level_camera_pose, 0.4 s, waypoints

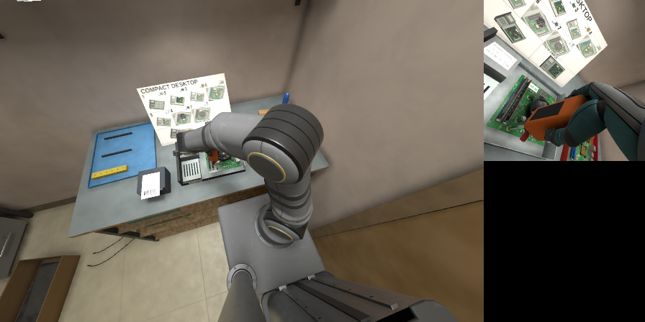R -122 557 379, 17 98 -2, 7 1 100, 37, tips 15 13 105, 18 62 106, 3 63 106. Base. Camera 744, 0 86 50, 100 0 0
R470639345517598498507501600037t500500500i500500500m500500500 B500500500

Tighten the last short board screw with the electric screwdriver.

R470640345517598498507501600021t502528492i500482495m500491497
